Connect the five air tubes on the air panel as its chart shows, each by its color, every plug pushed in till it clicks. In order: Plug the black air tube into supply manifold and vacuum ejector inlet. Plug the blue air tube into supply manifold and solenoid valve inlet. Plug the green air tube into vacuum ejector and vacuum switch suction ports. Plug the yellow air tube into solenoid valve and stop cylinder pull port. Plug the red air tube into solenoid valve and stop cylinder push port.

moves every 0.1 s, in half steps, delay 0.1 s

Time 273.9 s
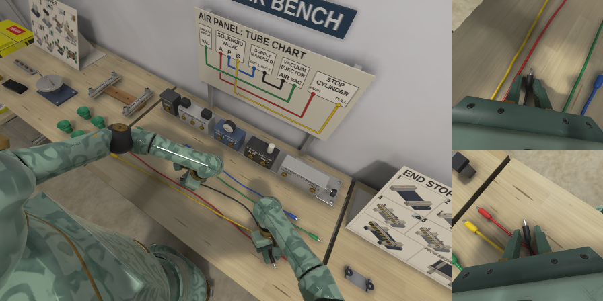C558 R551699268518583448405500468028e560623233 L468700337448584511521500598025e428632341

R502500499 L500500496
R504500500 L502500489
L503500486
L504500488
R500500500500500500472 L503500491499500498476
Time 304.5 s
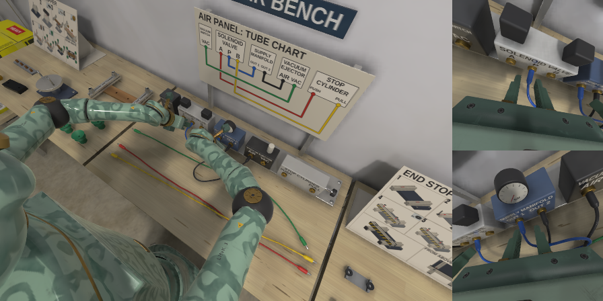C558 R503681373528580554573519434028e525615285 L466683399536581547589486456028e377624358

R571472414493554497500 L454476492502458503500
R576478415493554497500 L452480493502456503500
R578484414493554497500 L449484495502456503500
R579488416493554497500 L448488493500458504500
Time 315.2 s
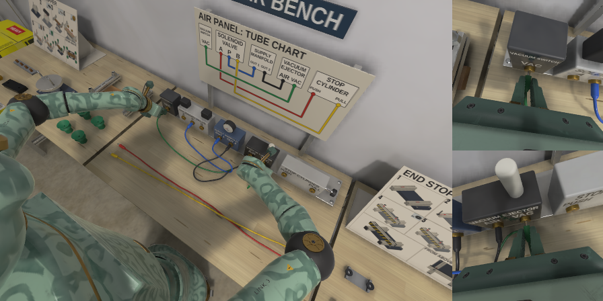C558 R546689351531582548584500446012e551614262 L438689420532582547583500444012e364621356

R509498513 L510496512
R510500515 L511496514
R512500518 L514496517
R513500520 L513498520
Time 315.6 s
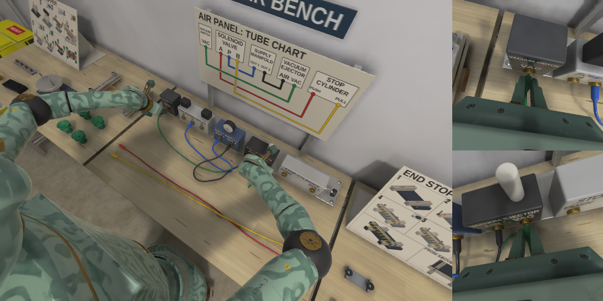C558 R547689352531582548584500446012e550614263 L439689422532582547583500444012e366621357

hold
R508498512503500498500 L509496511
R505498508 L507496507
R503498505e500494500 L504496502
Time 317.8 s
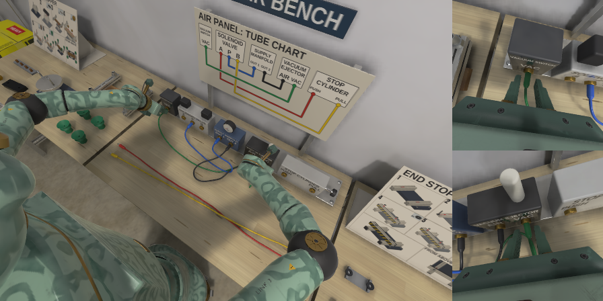C558 R546686350532581549584500445028e551612262 L438686420532581548583500444028e363619356

R501460450500530500500 L476464466500466500500
R509456425500540500500 L466458451500454500500
R519458412502544499500 L458458439500448500500
R526468407499544498500 L457464433500448500500
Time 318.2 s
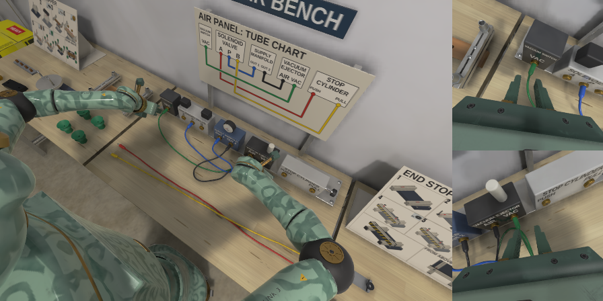C558 R546677338542581541569501427028e555607257 L432678412518582555595500469028e357617355

R534478405499544498500 L456472431500448500500
R535484403499546498500 L456480431500446500500
R537488402499546498500e519478459 L457486426498446501500
R540494403497546499500 L456490424498448501500
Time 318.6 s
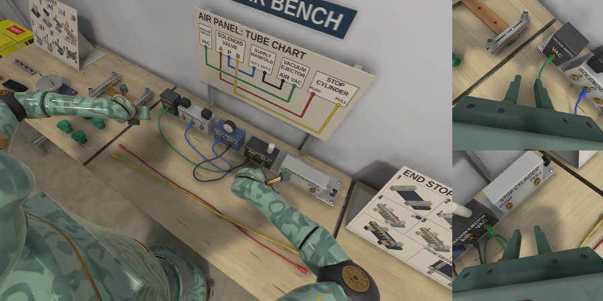C558 R553673318554580526542501409028e560604248 L423672397497581558600499507028e354615354

R543498404498546501500 L456496424498448501500
R543504404499546498500 L455502422498448501500
R544508405499546498500 L455508422498448501500e514494507
R543514408497544499500 L456514424498448501500
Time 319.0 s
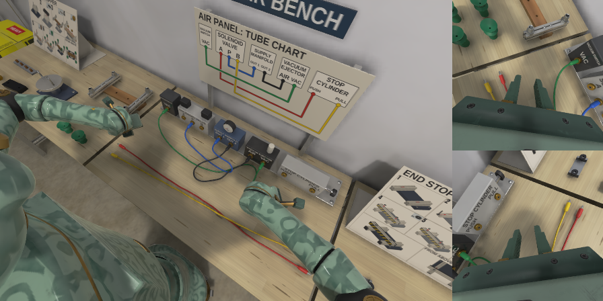C558 R562673298559580507510501401028e563601238 L413672381476582552590499543028e354615354

R544522410497544499500 L455524427498446501500
R541530412499546498500 L456532431497448502500
R537538424499546498500 L460542442497448502500
R531542442499544498500 L467546457498448501500
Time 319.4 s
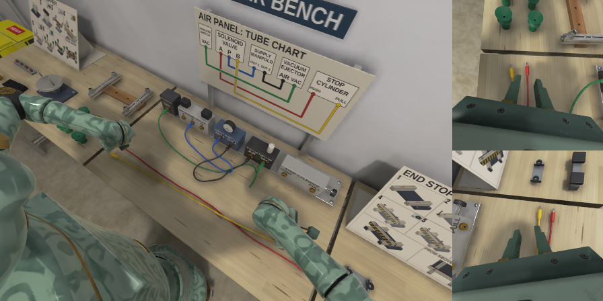C558 R571678279558580487477501403028e565602228 L403677366459582539568499574028e356614355

R519536464499534498500 L477538475498458501500
R510526482500524500500 L488526489497472499500
R505514492 L494516494499484498500
R501506497500504500500
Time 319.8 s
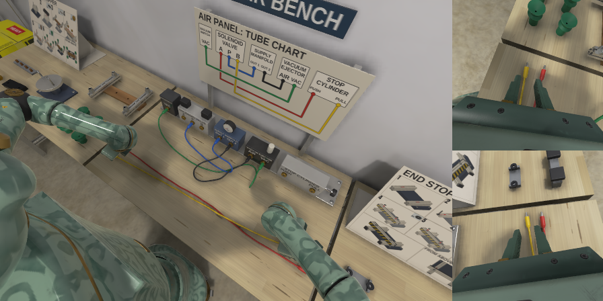C558 R575685272554580474456500410028e565605227 L399685361450583526545500589028e358616355

hold
L500500500
hold
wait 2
R508504495 L491504501
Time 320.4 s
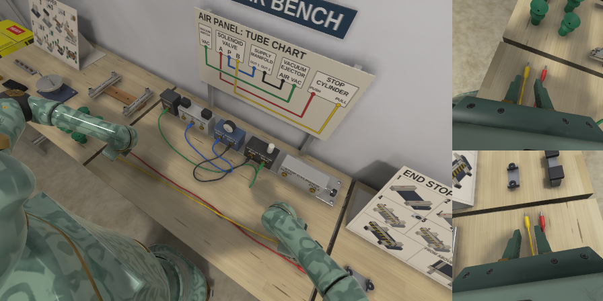C558 R575686272554580473455500411028e565605227 L399685361450583525544500590028e358616355

R520510490 L481512507
R531526485 L468530513
R539542482500502500500 L462546515
R532548487 L470550512500502500500
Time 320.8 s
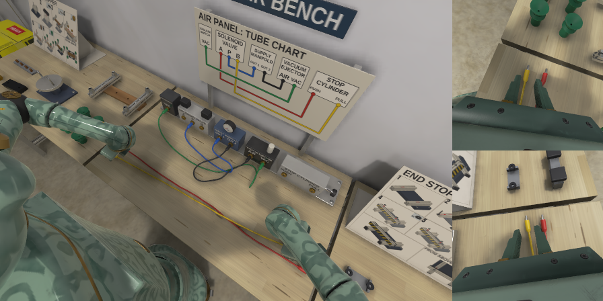C558 R579689270554580473455500411028e565606225 L395688363450583525544500590028e355618354

R517544494 L483546506
R508534497500500500500 L492534503
R502520499 L497520499500500500500
R499510498 L500510500
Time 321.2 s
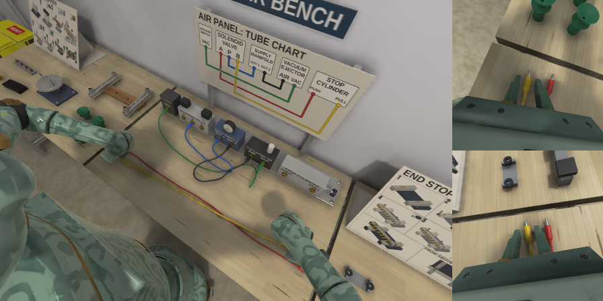C558 R584698268554580472454500411028e564611226 L391698365449583525545500589028e353622351

R499504498
L499502498
L499500498
R500500500500500500472 L500500500500500500472
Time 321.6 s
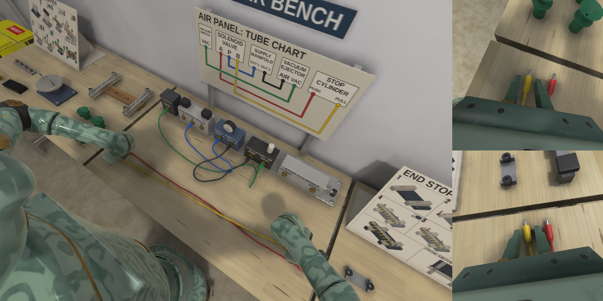C558 R584700268553580472454500411028e564612227 L391700365449583525545500589028e354623351

hold
hold
hold
hold
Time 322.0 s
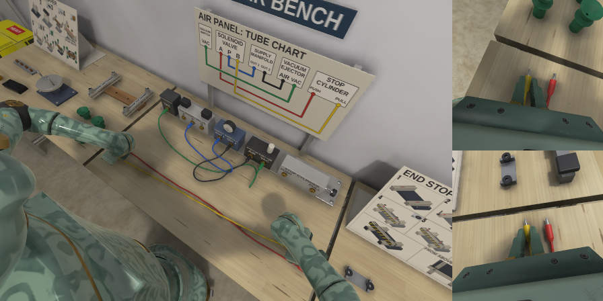C558 R584700268553580472454500411012e564612227 L391700365449583525545500589012e354623351

hold
R498490501e501490502 L502486499
R498480501e502484496 L507470500500502500500
R500464507500492500500e504478488 L526450507500510500500
R501450513500482500500 L548436512500520500500
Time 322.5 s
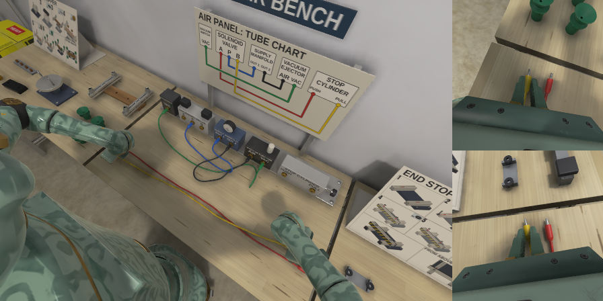C558 R583697269554580473455500411012e564610227 L392696365450583526546500589012e353621352

R504446524500470500500 L569438518500534500500
R505450533500460500500 L582450523500546500500
R505456544500456500500 L588460526501550502500
R506460551500456500500 L591468527501550502500
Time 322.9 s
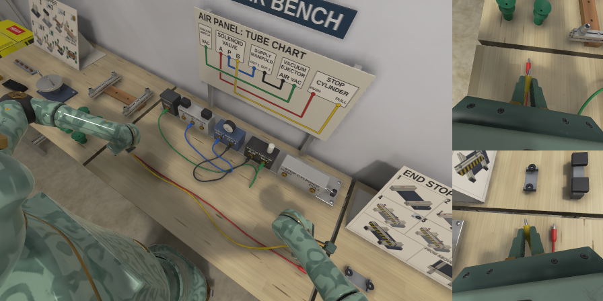C558 R584686275559580487478500402012e565605222 L408684369459583538569500573012e360618355

R506468553500456500500 L594476527500550500500
R505474559502456499500 L596482526499550498500
R504480562502456499500 L596488524501550497500
R504486562500456500500 L596492524502550499500
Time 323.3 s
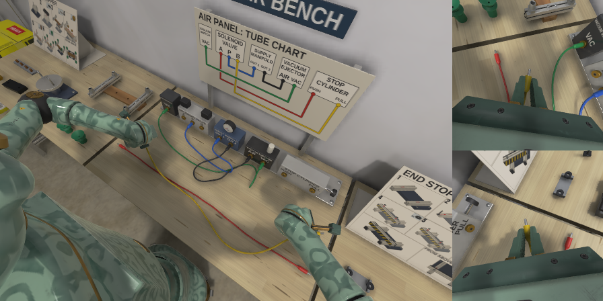C558 R585680287560580506511500401012e566603220 L428679375475583551590501543012e370620358

R503492564501456502500 L597496525500552500500
R503498564501456502500 L600498526499552498500
R504508562500456500500e500498514 L600504526501552497500
R504514562502456499500e499500517 L597510525501552497500
